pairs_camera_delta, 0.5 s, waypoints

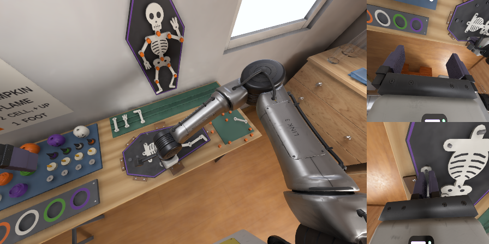R -78 168 530, -16 57 80, -56 -72 41, 9. L -371 102 246, 0 49 87, 91 -36 20, 94. Camera 584, 0 -49 -87

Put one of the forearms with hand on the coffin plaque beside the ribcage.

R: position x=+0 y=+4 z=+6 rotation rx=+0.0 ry=+0.0 rz=+0.0 grip=+15
